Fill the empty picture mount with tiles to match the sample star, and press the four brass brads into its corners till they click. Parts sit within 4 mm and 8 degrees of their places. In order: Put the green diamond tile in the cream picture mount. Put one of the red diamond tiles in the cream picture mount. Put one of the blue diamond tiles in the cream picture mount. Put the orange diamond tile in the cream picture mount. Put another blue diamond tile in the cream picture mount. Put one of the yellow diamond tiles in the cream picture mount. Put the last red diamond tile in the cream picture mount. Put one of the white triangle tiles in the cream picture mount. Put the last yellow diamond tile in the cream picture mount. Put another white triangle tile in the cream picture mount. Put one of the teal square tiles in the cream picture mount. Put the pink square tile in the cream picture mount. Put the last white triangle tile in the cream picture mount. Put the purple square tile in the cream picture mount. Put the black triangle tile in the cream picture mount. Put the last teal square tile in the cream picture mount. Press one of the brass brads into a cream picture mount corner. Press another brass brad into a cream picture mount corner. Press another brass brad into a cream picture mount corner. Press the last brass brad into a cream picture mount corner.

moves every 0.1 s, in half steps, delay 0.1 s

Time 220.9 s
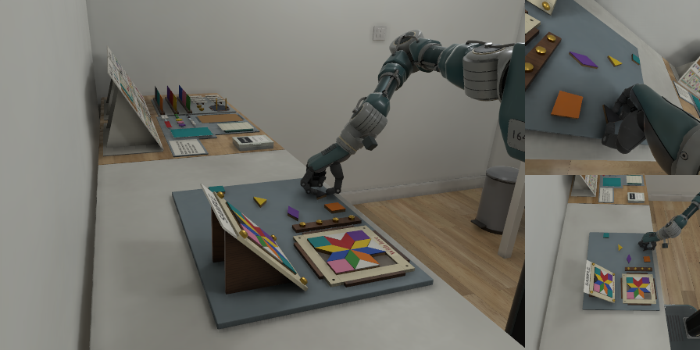C521 R542615506500600501400500495011t517527606i518564607m507544574r490540565l479539559e608529569

R500460480500496500500i500496499m500500497r500500497
R497460449500492500500m500500497l500501498
R495470421500490500500i501495498m500500497r500500497l500501498
R492484408502488500500
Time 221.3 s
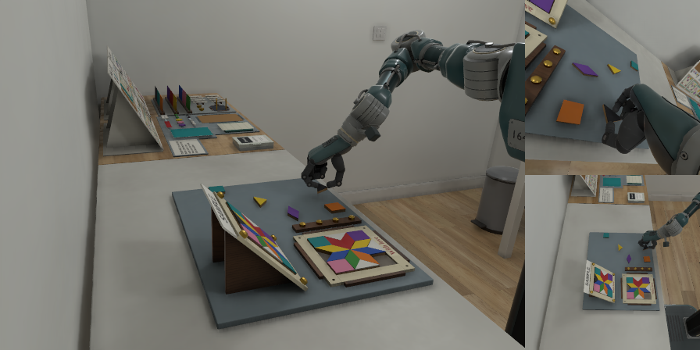C521 R542608501500600501400500493010t518529606i518564608m507543569r490540561l479539555e607529568

R493496401502486500500m500500497r500501498l500501498
R493500399500484500500
R493500401498484500500e405518449
R493498401498486500500m500501499r500501499e407514440
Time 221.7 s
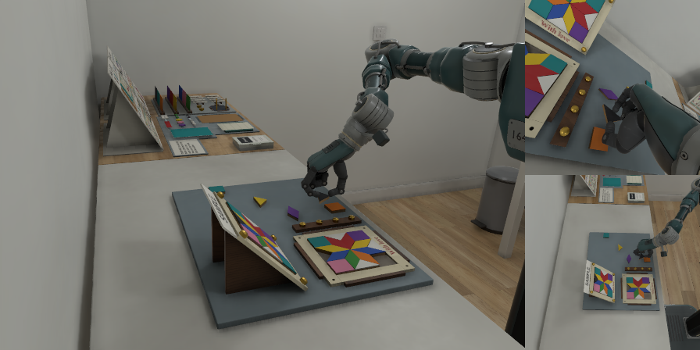C521 R539606480500600501402500482010t518529606i518564608m507543565r490541559l479541553e586535561

R493498401500486502500e410514432
R495500401500486500500e417514430
R495498399500486500500
R495500401500486500500
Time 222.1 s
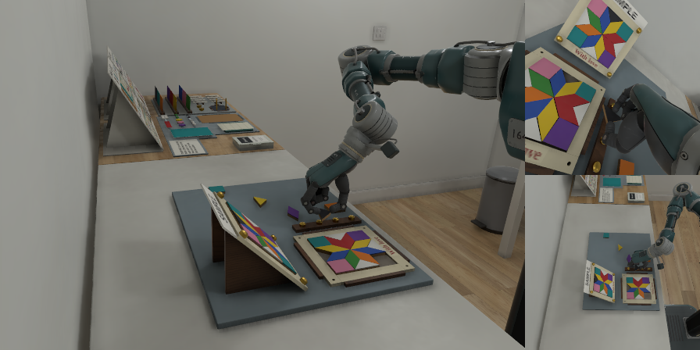C521 R537606461500600501404500473011t518529606i518564608m507544564r490542558l479541552e565538546

R494502405498486500500
R495508411498488500500e453514424
R497514427500492500500e462508437
R497518449
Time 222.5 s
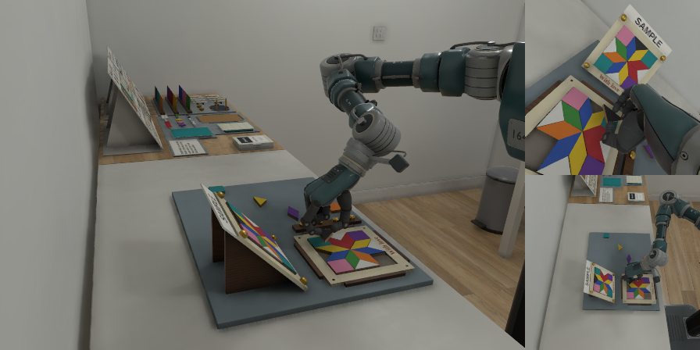C521 R535607437500600501407500462011t518529606i518564608m507544564r490542558l479541552e552541528

R500516473498498502500
hold
R502500500500500500500
hold
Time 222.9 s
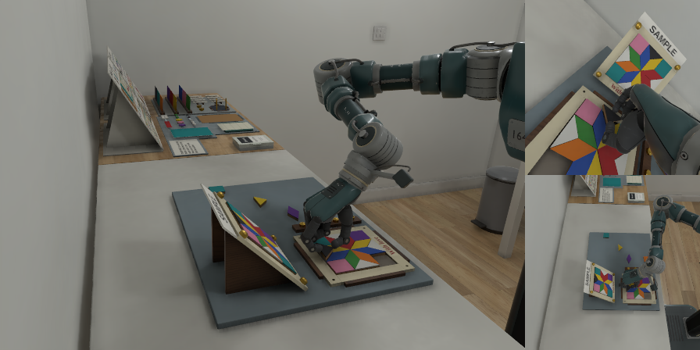C521 R534610430500600500408500460011t518529606i518564608m507544564r490542558l479541552e548543521

hold
R501502504497494505500
R502506510495490507500
R504508507497492505500
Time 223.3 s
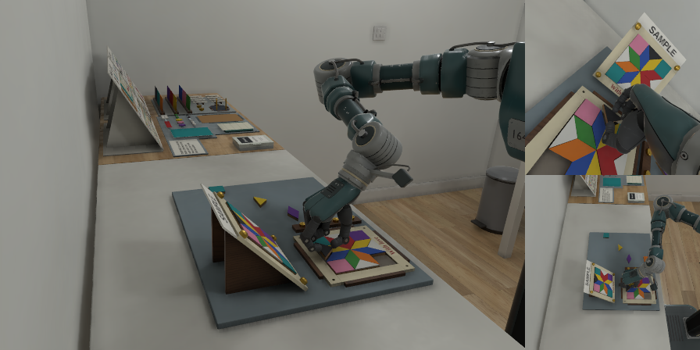C521 R534610431499600500409499459011t518529606i518564608m507544564r490542558l479541552e549543522

R502508502
R502506498
R504504499
R508500500
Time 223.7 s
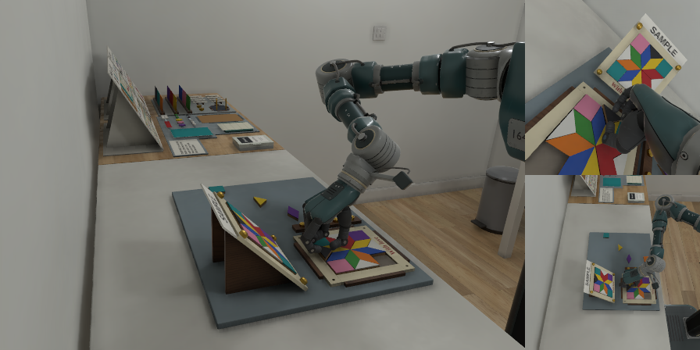C521 R534612432497600498410496456011t518529606i518564608m507544564r490542558l479541552e550544525

R509500502
R507500503
R504502501
R502504500
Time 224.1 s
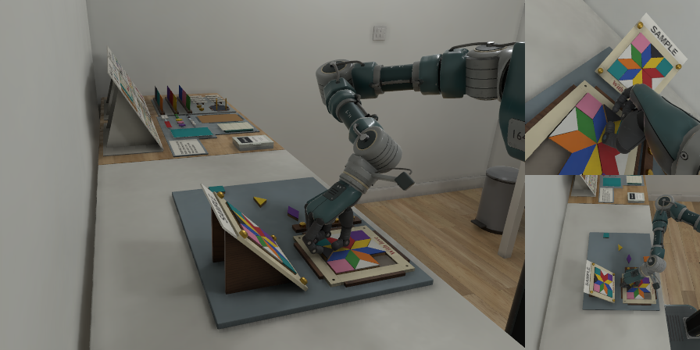C521 R535612432497600498410496456011t518529606i518564608m507544564r490542558l479541552e550545525

R502504498
hold
hold
hold
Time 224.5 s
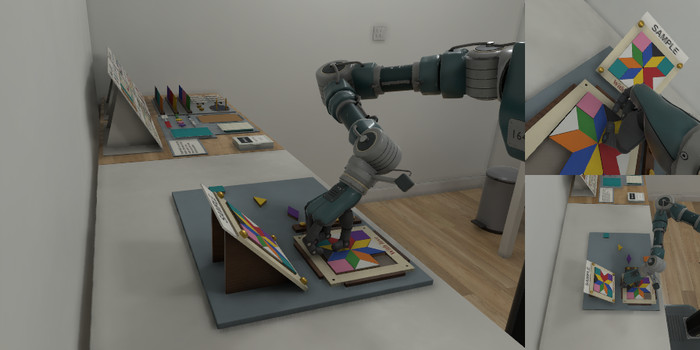C521 R535613432497600498410496456011t518529606i518564608m507544564r490542558l479541552e550545525

Rt499501500i500497499
Rt499500500i500499500
Rt500499500i500501500
Rt500498500i500502500
Rt500497500i500503500
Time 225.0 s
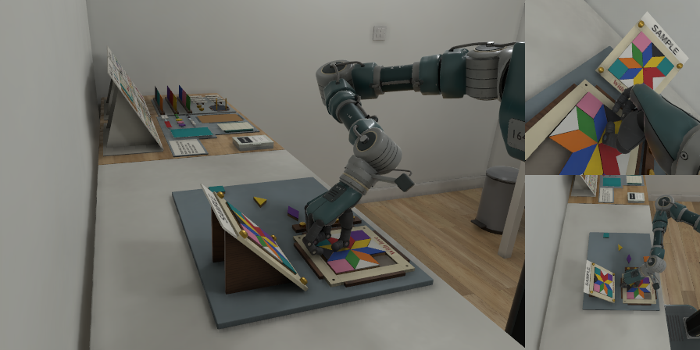C521 R535613432497600498410496456011t517528607i518564608m507544564r490542558l479541552e550545525

Rt500496500i500504500
Rt499491501i499509500m500499504r500500502l500499502
Rt497490501i499509499m500500506l500499504
Rt497490500m500500506r500499506l500499503
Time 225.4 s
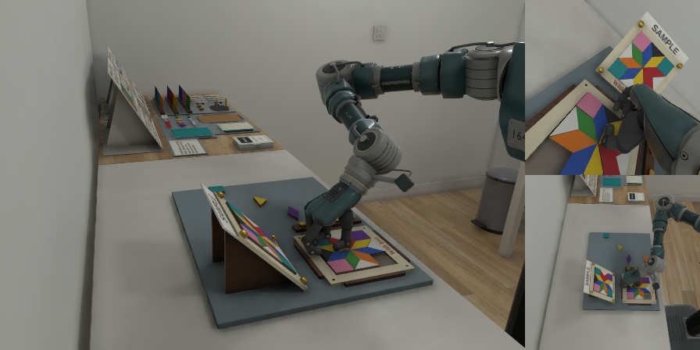C521 R535613432497600498410496456019t517523606i517570608m507544565r490542558l479541553e550545525

Rt497493499m500500505
R502492502t500495499m500500504r500499505l500500502
R499474504r500500502
R484464522500502500500t502501499r500500502
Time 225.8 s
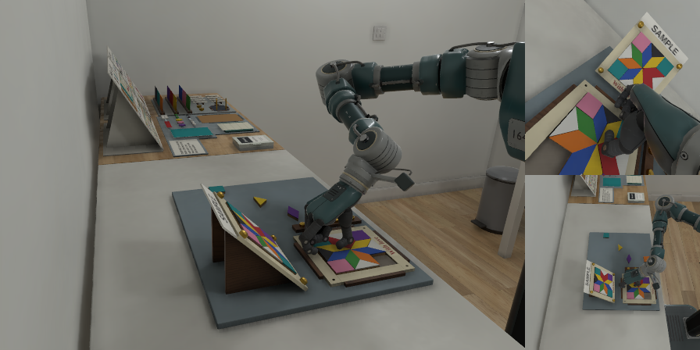C521 R535612432497600498410496456030t514515607i517576607m507544573r490540564l478540556e550545525

R461466547502504500500t502503499l500500502
R445478569502504500500t501503499e536466564
R437490577500504500500l501499502
R433496580500506500500t500501500
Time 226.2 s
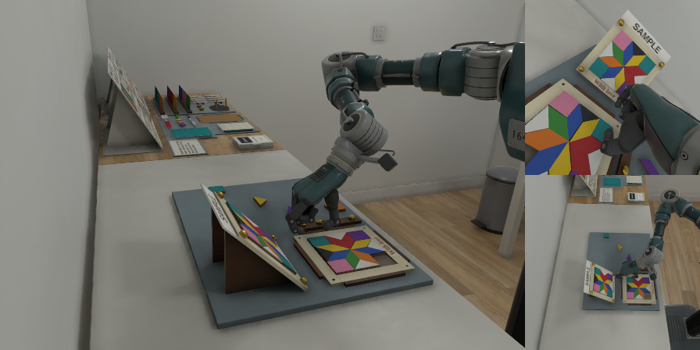C521 R527606442497600499409497458028t516517607i517576607m507544574r490540566l478540559e555539534

R433496580502506500500
R433498580502506500500
R433498580502506500500
R434498582502506500500e529486529
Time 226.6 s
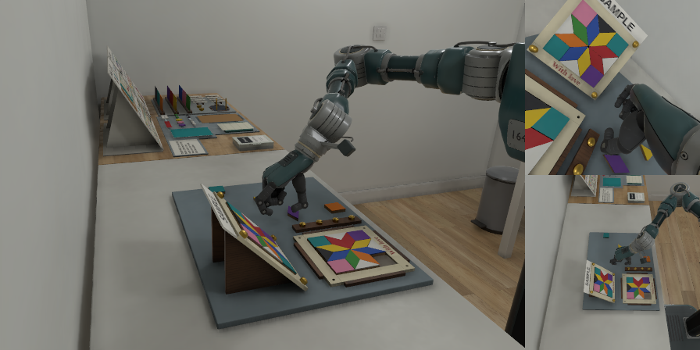C521 R514606458498600500408498461027t516518607i517576607m507544574r490540566l479539560e564536545

R434498582500506500500e523484522
R433498580500506502500
R434498582502506502500
R434498582502506500500
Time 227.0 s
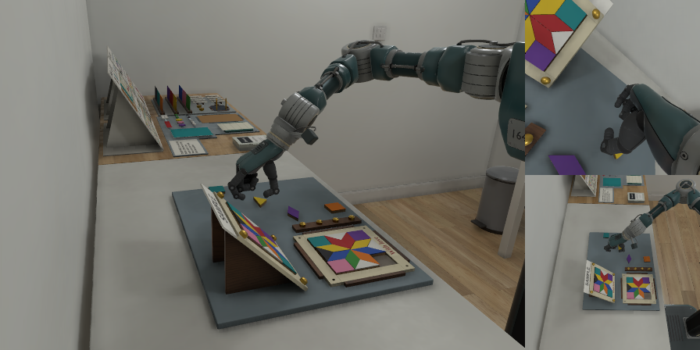C521 R499606476499600501406499465027t516518607i517576607m507544574r490540566l479539560e570534550

R434498582502508500500
R437498577502506500500
R438500575500506500500
R448504562
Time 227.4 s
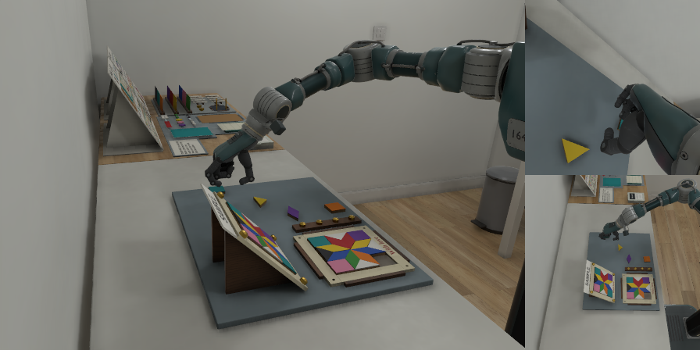C521 R483606497500600502405501470027t516518607i517576607m507544574r490540566l479539560e570534551

R463508545
R481508527502502502500
R494502510
R502498500
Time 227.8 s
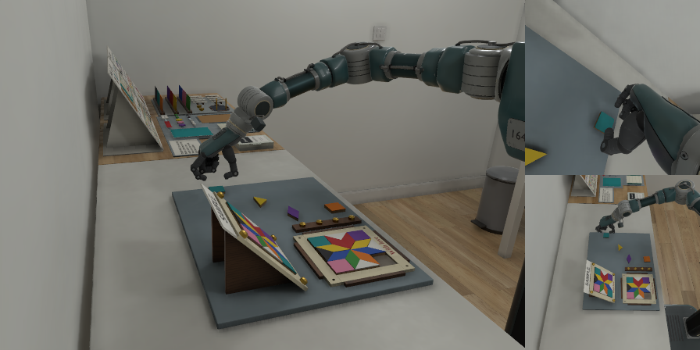C521 R474608508500600502404501472027t516518607i517576607m507544574r490540566l479539560e568535549

hold
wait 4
R503498497
hold
hold
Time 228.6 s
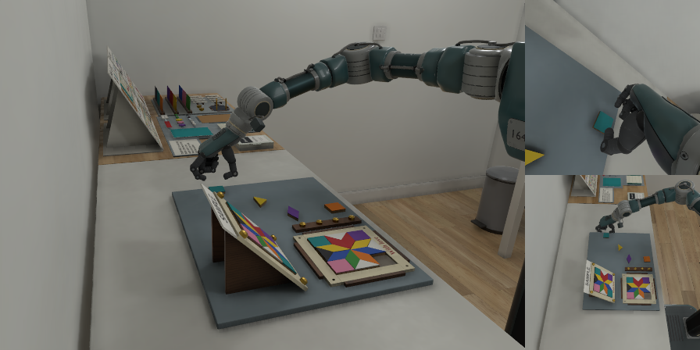C521 R474608508500600502404500472027t516518607i517576607m507544574r490540566l479539560e568535549

R506514501
R509530502e493502495
R507536503
R502528502500500500500
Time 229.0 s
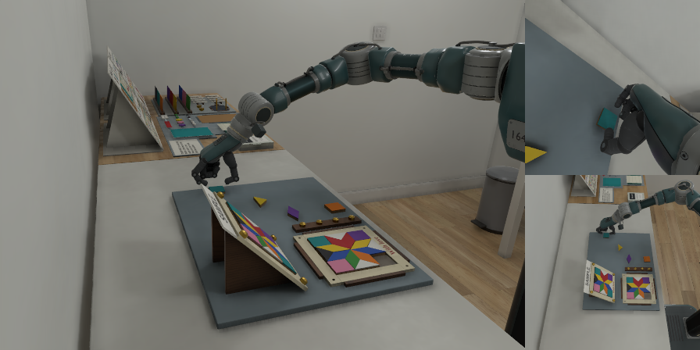C521 R475612508500600502404501472027t516518607i517576607m507544574r490540566l479539560e568535549

R504518501
hold
hold
hold
Rt501505500i500495501
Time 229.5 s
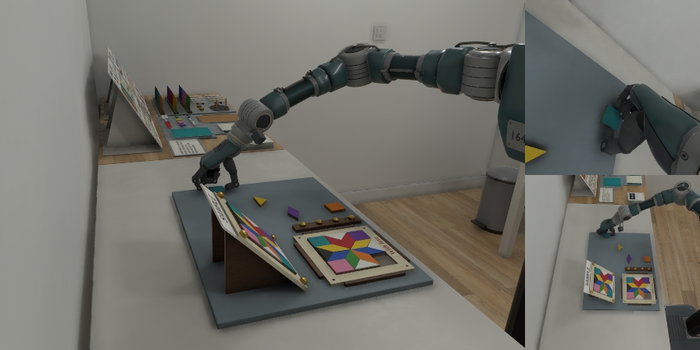C521 R475615509500600502404501472027t516518607i517576607m507544574r490540566l479539560e567536548

hold
Ri500495500
Rt500502500i501495500
Rt499498500i500498499
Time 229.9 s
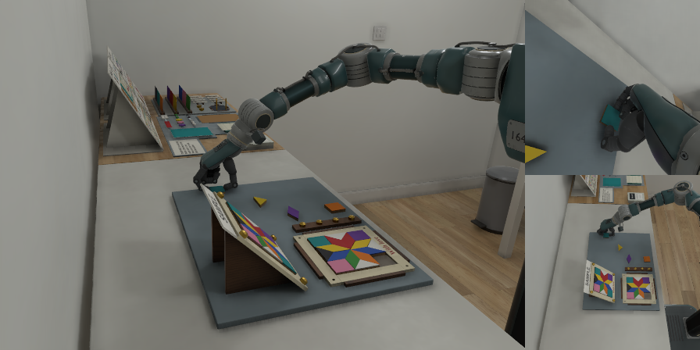C521 R475615509500600502404501472020t517522607i517571608m507544574r490540566l479539560e567536548

Rt500500499i501497498m500500498r500500498l500501498
R505488497500498500500t500502499m500500497r500500497l501500497
R507468494t501505499i501496499m500500497l501500497
R522456481500490500500m500500497r500500497l500500497
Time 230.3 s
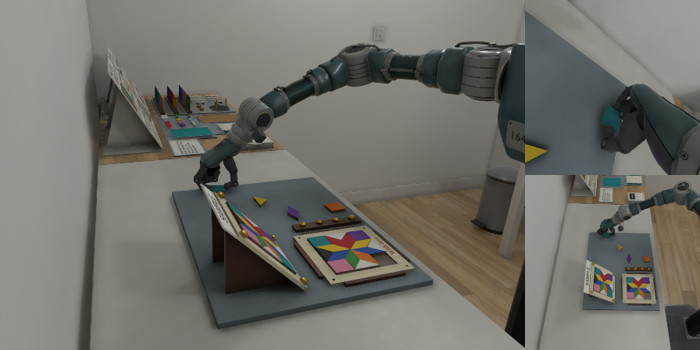C521 R475614508500600502404501471020t517522606i517570607m507544572r491540564l479539558e568536549

R546458459500476500500m500500497r500500497
R565472443500466500500m500500497l500500498
R572486437500464500500m500500497r499500497l500501498
R572496435500462500500
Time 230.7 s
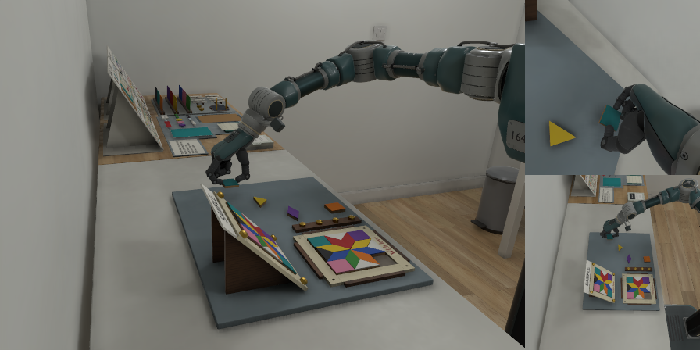C521 R485606499500600502411501454020t517522607i517570608m507544568r491540561l479539555e572534552

R574500435500462498500m500500497r500501498l500501498
R574500435500462498500
R574500435500462498500e503492503
R574500435500462500500r500501499l500501499e500494500
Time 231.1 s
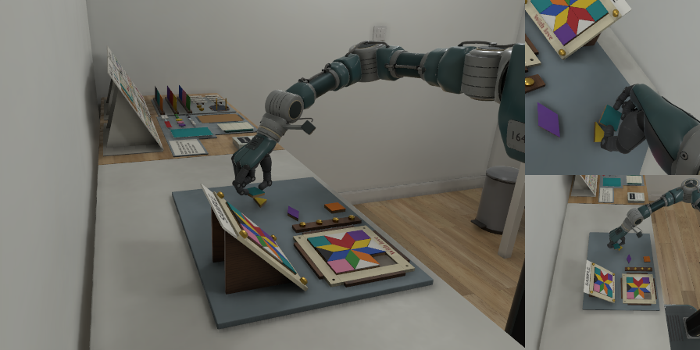C521 R500606485500600502428501430020t517522607i517570608m507544565r490541559l479540553e575534555

R574500433500460500500
R574500435500462498500
R574498435500462498500
R574500435500462498500
